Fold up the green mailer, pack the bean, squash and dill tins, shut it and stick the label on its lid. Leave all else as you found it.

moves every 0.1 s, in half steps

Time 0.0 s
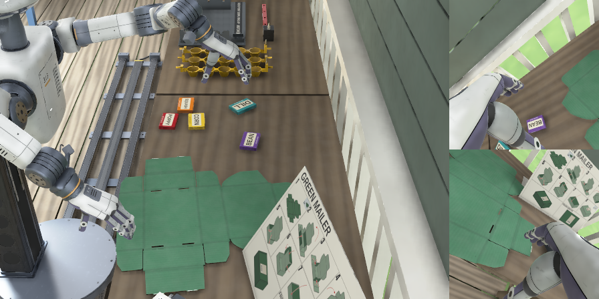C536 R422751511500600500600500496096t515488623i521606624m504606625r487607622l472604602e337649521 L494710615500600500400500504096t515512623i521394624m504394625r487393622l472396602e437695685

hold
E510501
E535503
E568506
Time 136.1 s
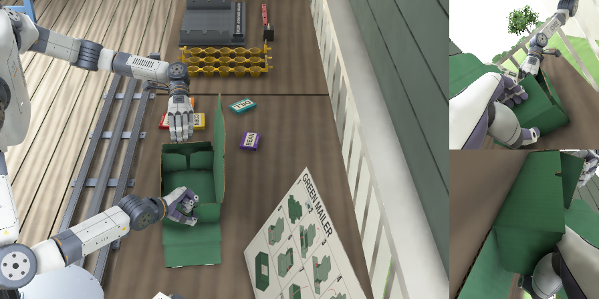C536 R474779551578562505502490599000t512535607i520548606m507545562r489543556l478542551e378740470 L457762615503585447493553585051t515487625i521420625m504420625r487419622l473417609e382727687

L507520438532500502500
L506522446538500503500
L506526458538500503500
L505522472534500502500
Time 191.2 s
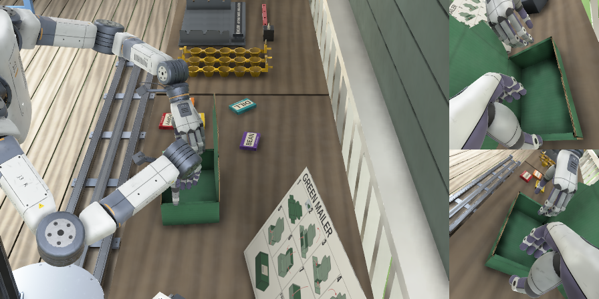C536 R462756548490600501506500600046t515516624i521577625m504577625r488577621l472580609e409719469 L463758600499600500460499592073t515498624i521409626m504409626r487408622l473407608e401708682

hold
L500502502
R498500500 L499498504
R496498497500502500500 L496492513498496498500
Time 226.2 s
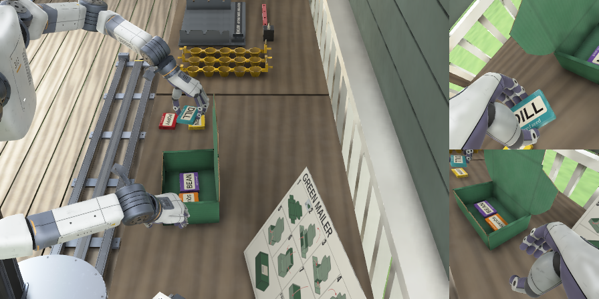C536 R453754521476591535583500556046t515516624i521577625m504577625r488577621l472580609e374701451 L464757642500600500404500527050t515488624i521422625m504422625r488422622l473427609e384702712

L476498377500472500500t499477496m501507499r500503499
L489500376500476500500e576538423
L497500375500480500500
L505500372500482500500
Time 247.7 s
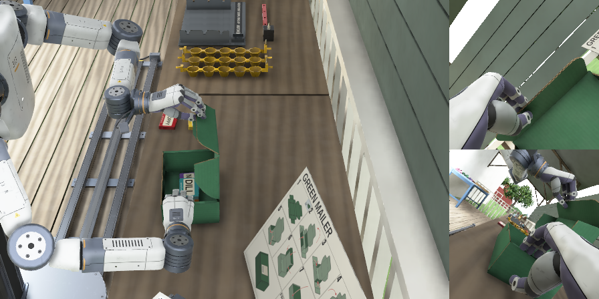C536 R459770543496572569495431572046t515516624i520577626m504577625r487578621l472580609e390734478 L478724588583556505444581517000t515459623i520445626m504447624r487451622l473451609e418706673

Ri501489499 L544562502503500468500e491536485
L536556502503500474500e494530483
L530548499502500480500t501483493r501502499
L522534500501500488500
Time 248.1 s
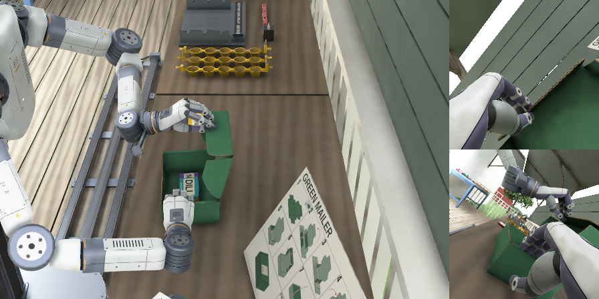C536 R459770543496572569495431572046t515516624i521577626m504577625r487578621l472580609e390734478 L483731588592539505461590518000t516461624i521445627m504447624r487452621l473451609e416712670

Ri500490498 L514522499503500494500t501482492m501502499r500501500
Rm500490498
hold
hold
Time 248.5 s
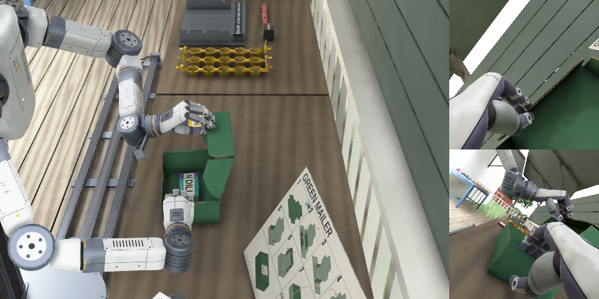C536 R459770543496572569495431572046t515516624i521577625m504577625r487578621l472580609e390734478 L484732588593536505464591519000t516460624i521444627m504447625r487452622l473451609e416713669

L498502498501500512500t500488496i499510497m500502499r501500500
L488492497500500520500t500497499i500502499m500501500r501500500
L484484496500500524500t500502500i500499500m500498500r500498500l500498500
L486484497500498522500t500503500i500496500m500496500r499496500l500496500
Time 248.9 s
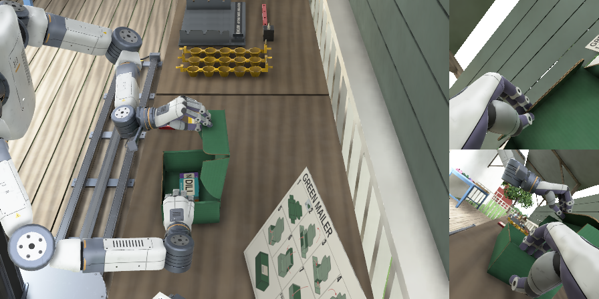C536 R459770543496572569494431572046t515516624i521577625m504577625r487578621l472580609e390734478 L480729588589546505454587518002t516462624i521443627m504446625r487451622l473450609e416712671

Rm501491499 L490484497500498520500t500506500i500492499m500492500r499491500l499493500
L494486499500500520500t499519500i500482499m500483500r499476500l499475501
Ri499491499 L496486500500500518500t499520500i500476497m500480501r499474500e507478507
L494484499500500516500t499515500i499481497r501481499
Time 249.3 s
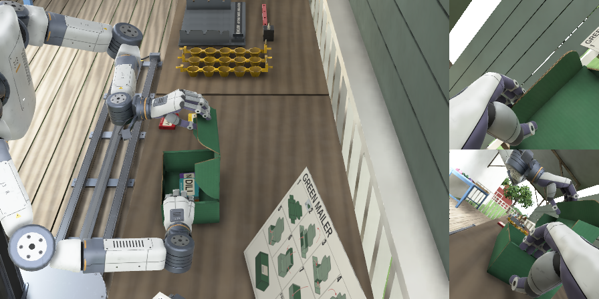C536 R459770543496572569495431572046t515516624i521577625m504577625r487578621l472580609e390734478 L477726588582557505443580517039t515480624i521423625m504427625r486426622l472427610e417709672

L494484497500500516500i500494499l501490499
Rm500490498 L492482497498500518500i500503501
L486470495498500522500
L483456490499500528500
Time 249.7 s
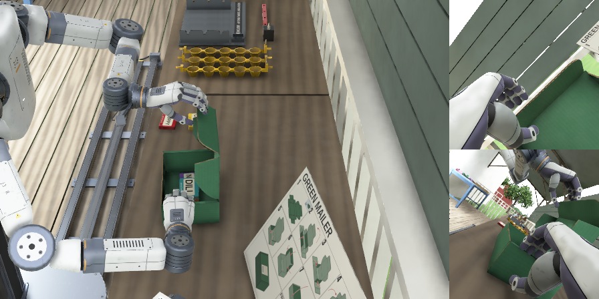C536 R459770543496572569495431572046t515516624i521577625m504577625r487578621l472580609e390734478 L474720587573568504432571517046t515483624i521422625m504423625r487422621l472421609e418705673

L499450490500500540500e519456490
L519454494499500550500e521446488
L542466498496500560500
L554486500495500564500
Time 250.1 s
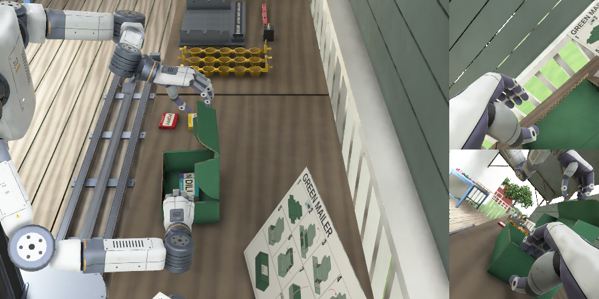C536 R459770543496572569495431572046t515516624i521577625m504578625r487578621l472580609e390734477 L477712586543590503411542516045t515484624i521423625m504423625r487422621l472420609e422696671

Ri500491499 L562508502495500564500
L562522502496500558500
L542522500498500538500
hold
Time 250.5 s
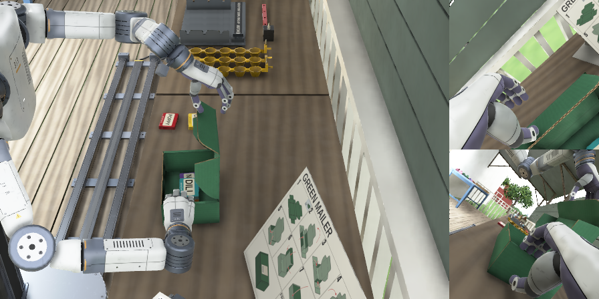C536 R459770543496572569495431572047t515516624i521578625m504578625r487578621l472580609e390734477 L485715586510600501402510515045t515483624i521423625m504423625r487422621l472420609e425692664

hold
Ri500490499m500490499
L502508500
L494526497499500506500
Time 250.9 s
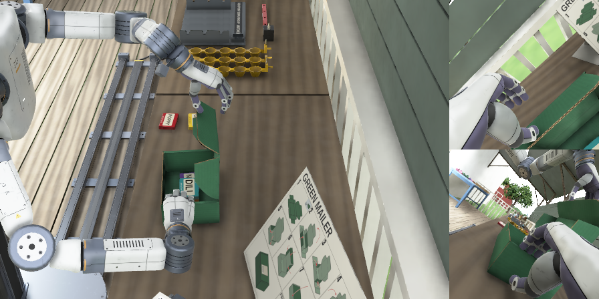C536 R459770543496572569495431572047t515516624i521578625m504578625r487578621l472580609e390734477 L485716587510599501402510515045t515483624i521423625m504423625r487422621l472420609e425692664

L482544498499500512500
Rm500489498 L466548497e493518511
L454542497e490520517
L454540497t500501500
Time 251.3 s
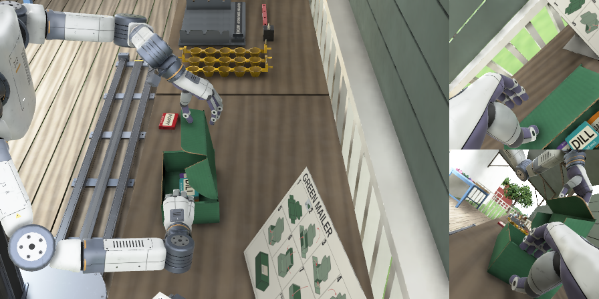C536 R459770543496572569495431572047t515516624i521578625m504578625r487578621l472580609e390734477 L476724586506600500401506515044t515483624i521423625m504423625r487422621l472420609e423696666

L458544498
L464544496
Ri499490499 L464546496500500498500t500502501
L462544498502500482500
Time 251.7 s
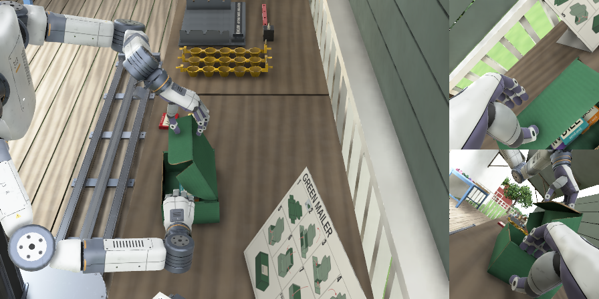C536 R459770543496572569495431572047t515516624i521578625m504578625r487578621l472580609e390734478 L467733586508600500401508515045t515483624i521423625m504423625r487422621l472420609e421702668

L460542498503500466500t500502501
L462544496502502464500
L472548497501502472500e483530510
L482548498502500484500
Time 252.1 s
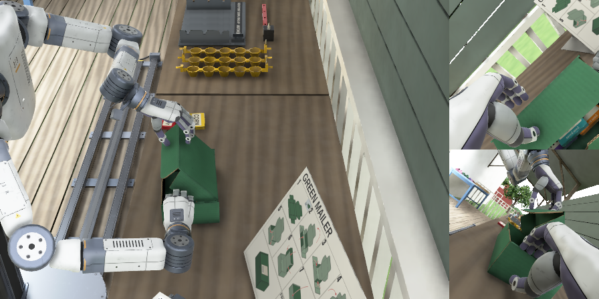C536 R459770543496572569495431572047t515516624i521578625m504578625r487578621l472580609e390734478 L460741585530595502406529516047t516485625i521423625m504423625r487422621l472420609e417709671

Ri500489499 L490546499t499499499
L498544500
L502542500
L504538500500500498500t499497500
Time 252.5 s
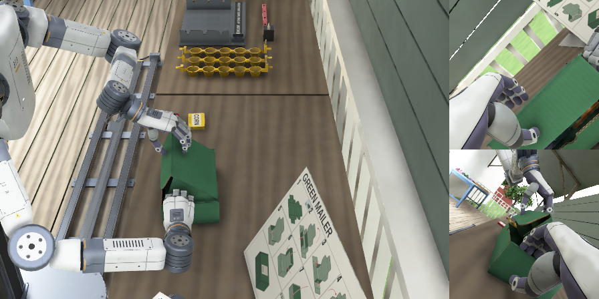C536 R459770543496572569495431572046t515516624i521577625m504578625r487578621l472580609e390734478 L458748585531595502406530516049t515487624i521423625m504423625r487422621l472420609e415713671

L506536501500500496500t499496500
L506532501501500492500t499495500
L504526500501500488500t499494500
Rm500489499 L502526500501500486500t499493500e494512501
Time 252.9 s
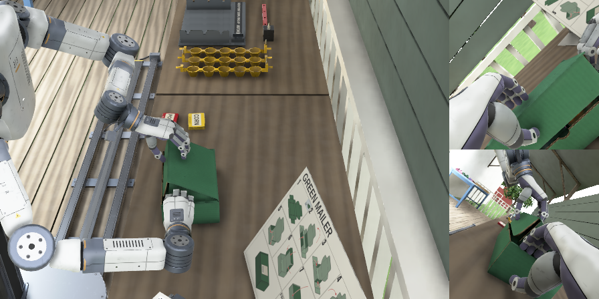C536 R459770543496572569495431572046t515516624i521577625m504578625r487578621l472580609e390734478 L457753585535594502408534516049t515487624i521423625m504423625r487422621l472420609e413717671

L502524500502500484500e494512499
Ri500489499 L502522500501500486500t499493500e492512499
L500520500501500488500e492512499
L504514500t500494500
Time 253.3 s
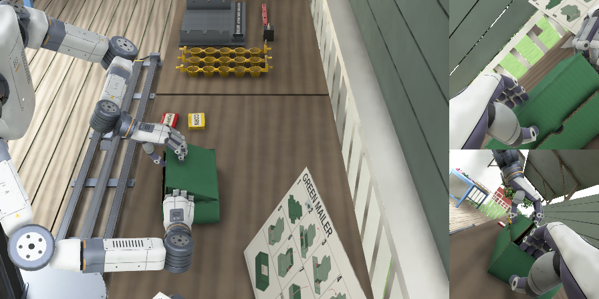C536 R459770543496572569495431572046t515516624i521577625m504577626r487578621l472580609e390734478 L455757585544590503411543517045t515483625i521422625m504423625r487422621l472420609e411719671

Rm501489498
hold
Lt500495499
L508506503500500498500
L495508512501500494500
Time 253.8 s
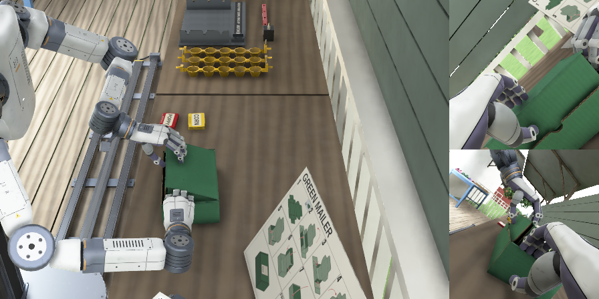C536 R459770543496572569495431572046t515516624i521577625m504577626r487578621l472580609e390734478 L455757585545589502412544517045t515483624i521422625m504423625r487422621l472420609e411720671

L482510520501498492500t500496500
L482512518499498508500i500502500
Rm500489497 L487516509499500530500t499501500
L494516501500500544500t500504500i500505499e508484505
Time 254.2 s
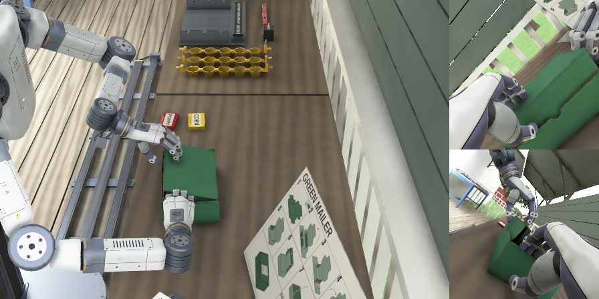C536 R459770543496572569495431572046t515516624i521577626m504577626r487578621l472580609e390734478 L451759588536593502408535516045t515480624i521419626m504419626r487422621l472420609e409721674

Ri500490498 L496518500499500548500e512482503
L498524500499500546500i499507499m500505499e510486501
L500530500498500542500i499507500m500507499
L506520501499500530500t500501500
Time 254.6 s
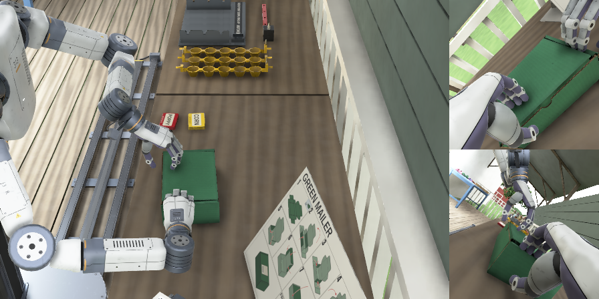C536 R459770543496572569495431572046t515516624i521577625m504577625r487578621l472580609e390734478 L449764588507600500401506515043t515483624i521425625m504424625r487422621l472420609e411718674

Ri500490499 L504518498498500522500
L504516498m500499500
L504518498i501500500m500498500
Rm500489499 L502518500m500497501
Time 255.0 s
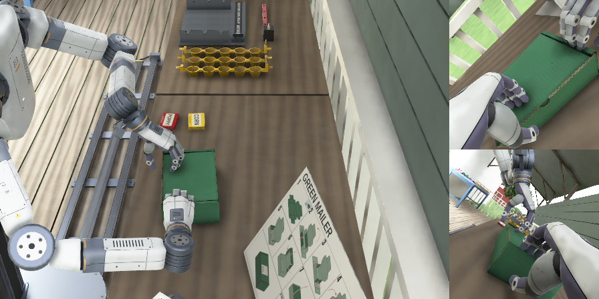C536 R459770543496572569495431572046t515516624i521577625m504577625r487578621l472580609e390734478 L449765588501600499401502515042t515484624i520426625m504425624r487422621l472420609e411718674

Ri499491500 L500518500i501498501
Li501497501m500496501
Rm500490499
R500522500 L502514500t500494500i501503501m500503501r500505500l500506500
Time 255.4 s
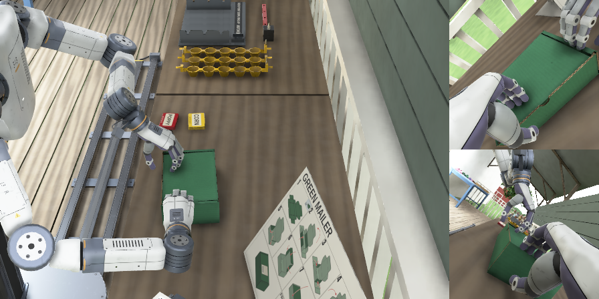C536 R459770543496572569495431572046t515516624i521577626m504577625r487578621l472580609e390734478 L449765588502600499401502515044t515484624i520425625m504424625r487422621l472420609e410718675

R500502500 L504492500504502504500t500490501m500506501r500510500
R500480500494502503500e492482477 L508466501504504504500t500494500i501504500m500504500l500506500
R501462494491510505500 L519450506502518502500t500496500i500506500m500505500r500504500l500505500
R497448488491520509500i500498499 L531452515500534502500t500497499i500504499m500502499r500502500l500505500
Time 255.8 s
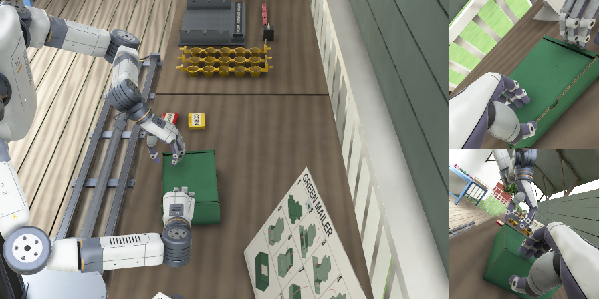C536 R459765542497575566500434575037t515516624i520568625m504568624r487578621l472580609e388731474 L451758589500600501403500524030t515476624i521431626m504430625r487431621l472428609e412715676

R496448483488532515500i501506500m500506501 L548464527500550500500t501485496i499508498m500504499l500503500e499444552
R496454478486542521500i501508500m500509501 L561474534500564500500t500496499i500503499m500501499
R497456472483548524500i500507501m500509501 L569478535500570500500t501486496i500508498m500504499
R497456472483552524500 L571480535498572500500t500502501i500499501m500500501
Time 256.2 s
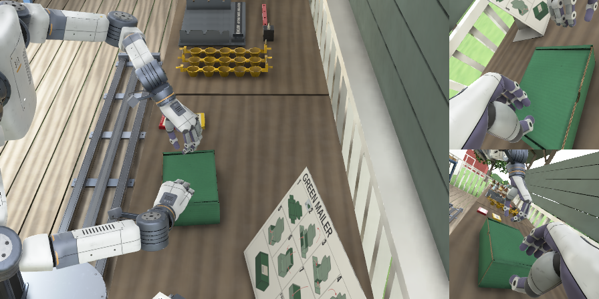C536 R459755537504582557533445577045t515516624i521576625m504576625r487578621l472580609e378721461 L464752595499600501423499564014t516465622i521438624m504433624r487432621l472430609e412703686

R497456472483550524500i500502500 L569480535498568500500t501491498i500504499m500502500e509450513
R496462476486546523500i500501500 L563480533498564500500t499510503i500495502m500500501e514460497
R500474482490532515500 L544486523498544500500
R501490492497514506500 L517494508
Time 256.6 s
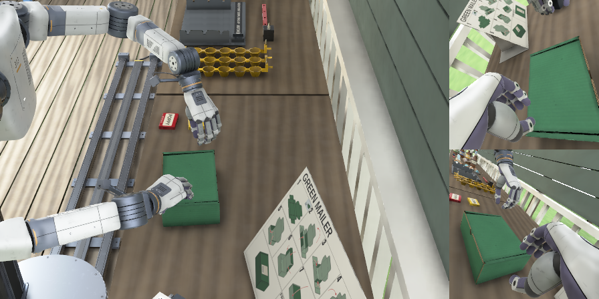C536 R458748532508588548560458568046t515516624i521578625m504577625r487578621l472580609e373703451 L475749601499600500452500588022t515471624i521434625m504433625r487432621l472430609e414696686

L502500500500504500500t500504501
hold
hold
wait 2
L498502500
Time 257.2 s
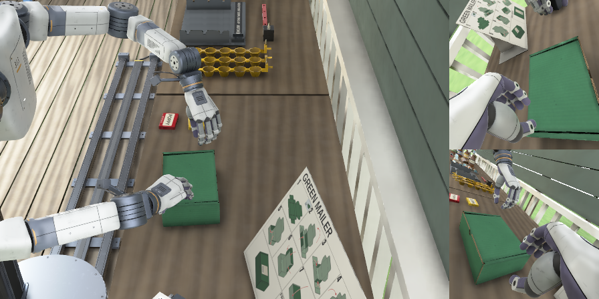C536 R458748532508587548560457568046t515516624i521578625m504577625r487578621l472580609e373702451 L475749601499600500453500588025t515473625i521433626m504433625r487432621l472430609e414696686

R498500500 L496500500
L496500500
hold
hold
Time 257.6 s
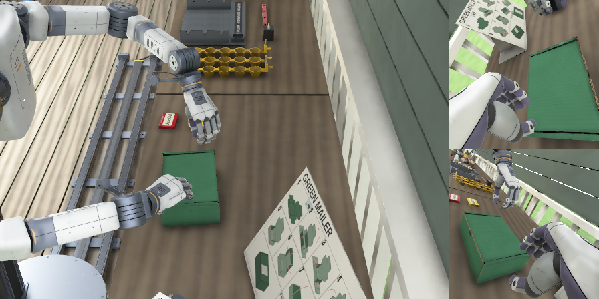C536 R458748532508587548560457568046t515516624i521578625m504577625r487578621l472580609e373702451 L474749601499600500453500588025t515473625i521433626m504433625r487432621l472430609e414696686

L500500500
Rt500498501i500502501m500498499
Rt500491502i499510502m500486492r500492498l500497500
Rt500482501i497520500m501474477r501474485l503480495
Rt500476499i495523498m502471460r503463460l506464479
Rt500480497i495518496m502481458r503472452l506463458
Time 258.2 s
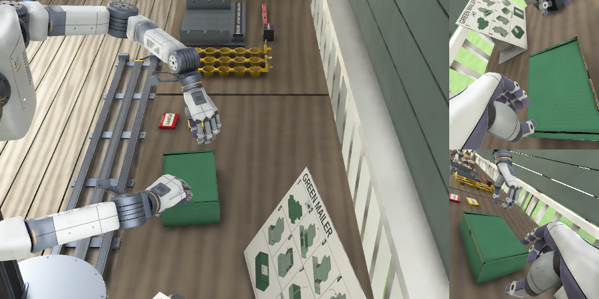C536 R458748532508587548560457568059t515500626i518597626m505551602r488551605l476559604e373702451 L474749601499600500453500588025t515473625i521433626m504433625r487432621l472430609e414696687

Rm501492476r502489462l502479459
Rm501497491l501495472
Ri500503499m500500496l500502490
Rm500500497r500500498l501501496
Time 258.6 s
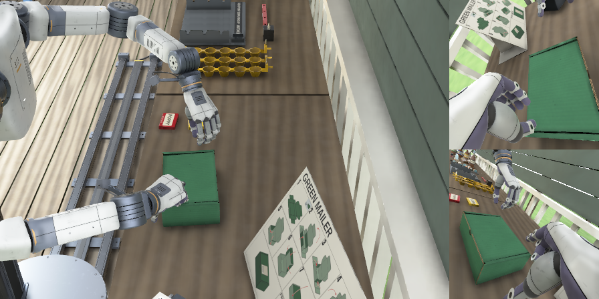C536 R458748532508587548560457568070t515488623i515602625m506543577r490540567l478539562e373702451 L474749601499600500453500588025t515473625i521433626m504433625r487432621l472430609e414696687

Rl501500498
R500500498500502500500t500510501i500494501
R495500487498512496500t500517501i500488501
R492500475497522492500i500488501
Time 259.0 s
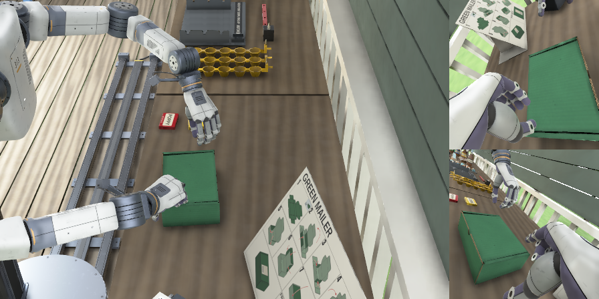C536 R458748531510587548562457566059t515497624i515597626m506543575r490540566l479539560e371700450 L474749601499600500453500588025t515473625i521433626m504433625r487432621l472430609e414696687

R489500467497526488500t500513500i500493499e474432479
R489498467499526488500t500514500i500492499
R493500469497524490500t500515500i500490499
R494502477497520492500t500513500i500488500
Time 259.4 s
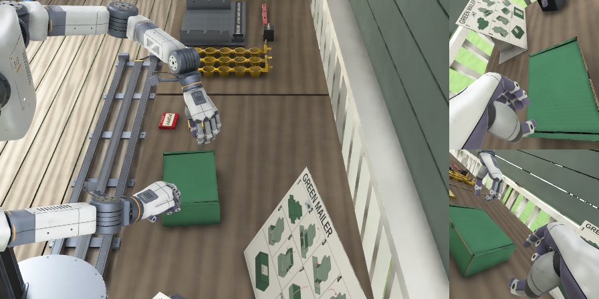C536 R457748524526587543569452554035t515514624i515585625m506543575r490540566l479539560e366688446 L474749601499600500453500588025t515473625i521433626m504433625r487432621l472430609e414696686

R494502479499516494500t500510500i500487500
R492502479499516494500i500488500
R492502477499518494500t500506499i500491499m500500499r500500499l500500499
R492500479499518492500t500501500i500497500m500501500r499500500l500501500
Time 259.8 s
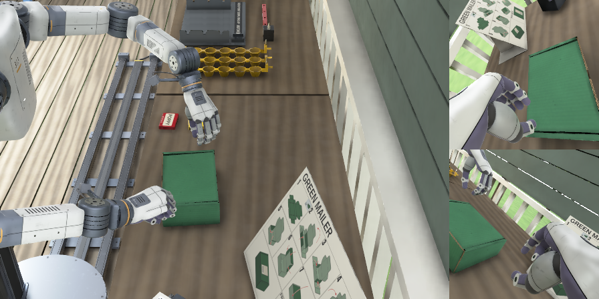C536 R456748519535586538573450546018t515524624i515571625m506543574r490540566l479539560e360688446 L474749601499600500453500588025t515473625i521433626m504433625r487432621l472430609e414696687

R491500469497526488500t501509498i501490498m500500499r500500499l500500499
R487500450496540481500t502521494i503478494m500500497r500500497l500500498
R480502438494552479500t500505499i500495499m500500499r500501500l500500499
R476502437494554477500t499492502i498508502m500500501r500500501l500500501
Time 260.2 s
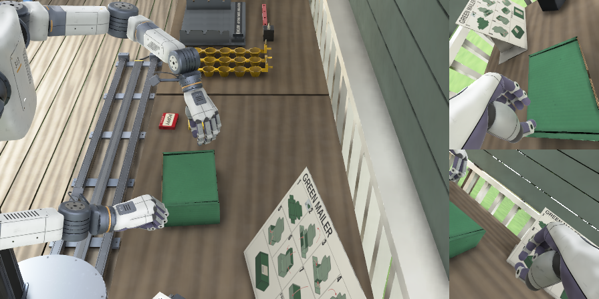C536 R454748509553581523577442527000t516539621i517555621m506543572r490540564l479539558e347694447 L474749601499600500453500588025t515473625i521433626m504433625r487432621l472430609e414696687

R474504441494554477500
R471506445494554475500i499508502
R467510446494554475500
R463510448494554475500
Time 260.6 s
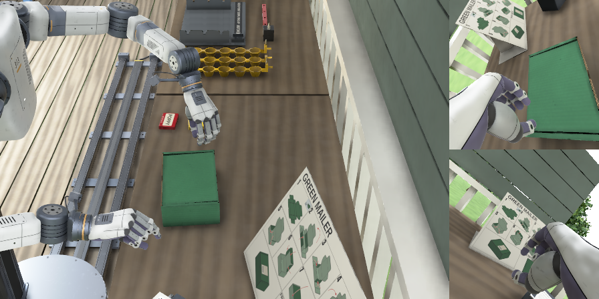C536 R448749496570571495571429500016t515525624i515569625m506543574r490540566l478539560e329709456 L474749601499600500453500588025t515473625i521433626m504433625r487432621l472430609e414696687

R461510450494556477500
R459512452494556477500
R460516454494552477500
R464516458496546479500
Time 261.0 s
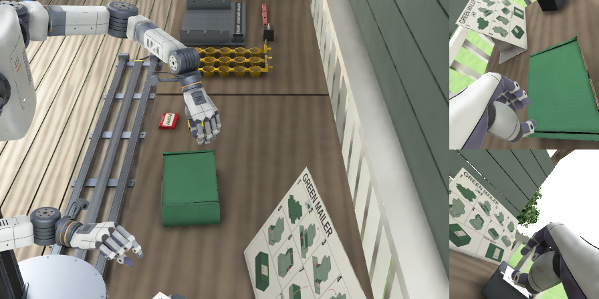C536 R441750486574559467556420480017t515524624i515569625m506543574r490540566l478539560e317726473 L474749601499600500453500588025t515473625i521433626m504433625r487432621l472430609e414696687

R474524463498538484500
R489538469497528490500
R500534478497516494500
R503516490
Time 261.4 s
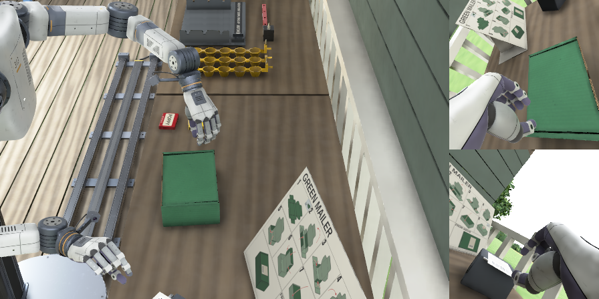C536 R436756477569550447540413470017t515524624i515569625m506543574r490540566l478539560e316736483 L474749601499600500453500588025t515473625i521433626m504433625r487432621l472430609e414696687

hold
hold
R500500500
hold
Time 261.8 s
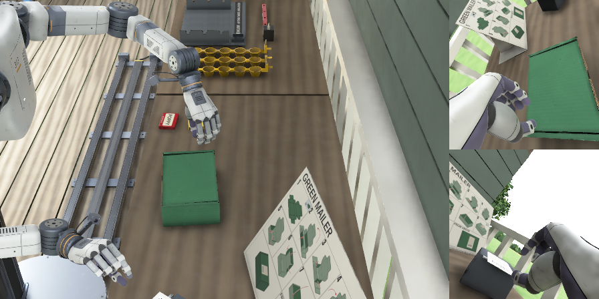C536 R436757477569550447540413470017t515524624i515569625m506543574r490540566l478539560e316736483 L474749601499600500453500588025t515473625i521433626m504433625r487432621l472430609e414696686

R509510495500502500500
R524524486
R534534481500502500500
R536536480502504500500
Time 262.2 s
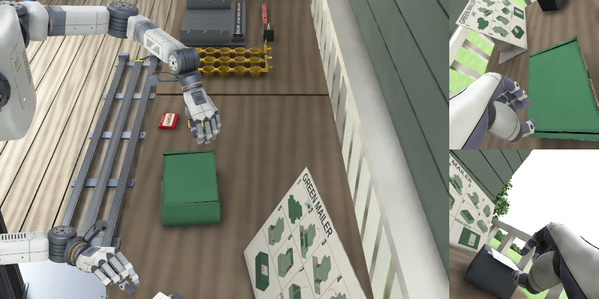C536 R442762474568550446539413469017t515524624i515569625m506543574r490540566l478539560e320739484 L474749601499600500453500588025t515473625i521433626m504433625r487432621l472430609e414696686

R534532479
R532524481500502500500
R528514481
R524506480
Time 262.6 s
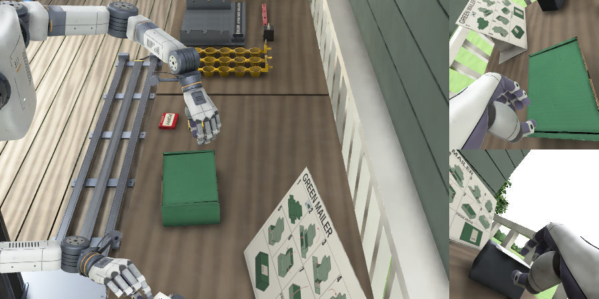C536 R448766470567550445538413468017t515524624i515569625m506543574r490540566l478539560e327743485 L474749601499600500453500588025t515473625i521433626m504433625r487432621l472430609e414696686

R522502480
R524500480
R518500486
R509500495
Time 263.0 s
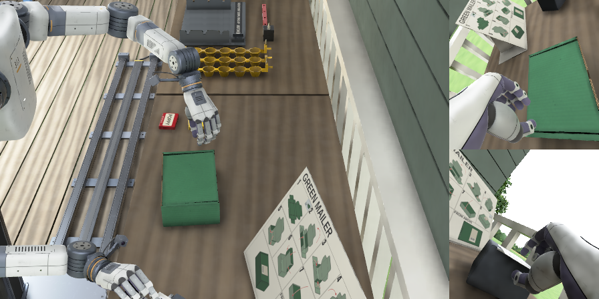C536 R452766466567550445539413468017t515524624i515569625m506543574r490540566l478539560e331743483 L474749601499600500453500588025t515473625i521433626m504433625r487432621l472430609e414696686

hold
R500500500
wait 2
Rt500506500i500495500
hold
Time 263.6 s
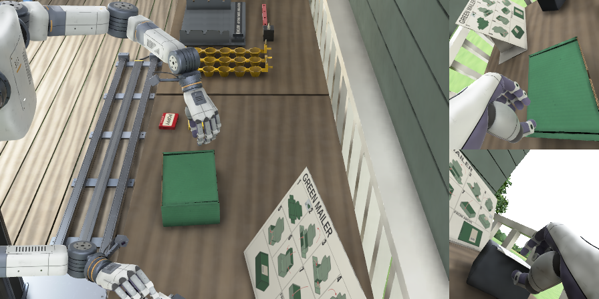C536 R452766466567550445539413468016t515525624i515568626m506543574r490540566l478539560e331743483 L474749601499600500453500588025t515473625i521433626m504433625r487432621l472430609e414696686

Ri500495500
Rt500504500i500495500
Rt500504500i500495500
Rt500504500i500494500
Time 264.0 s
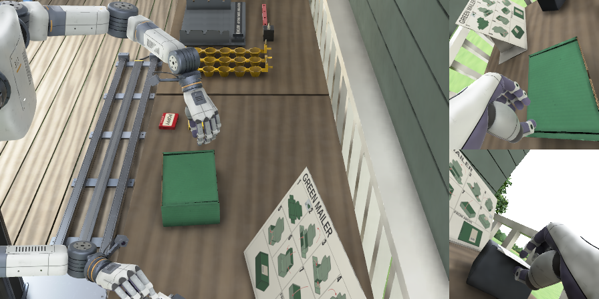C536 R452766466567550445539413468006t515532624i516562626m506543574r490540566l478539560e331743483 L474749601499600500453500588025t515473625i521433626m504433625r487432621l472430609e414696686

Rt500504500i501494500
Rt500504500i501494500
Rt500504500i501494500
Rt500504500i501494500
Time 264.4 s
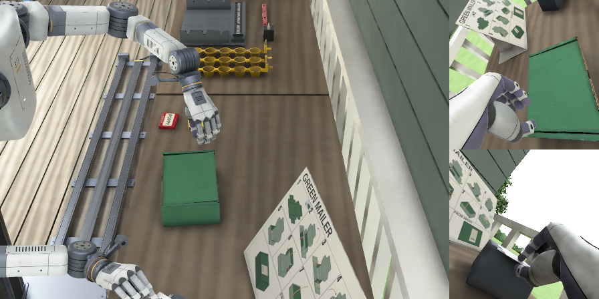C536 R452766466567550445539413468000t515536624i516555626m506543574r490540566l478539560e331743483 L474749601499600500453500588025t515473625i521433626m504433625r487432621l472430609e414696686

Rt500505500i500499500
Rt500505500i500499499
Rt500503499i500496499
Rt501506497i501491497m500500499r500500499l501500499
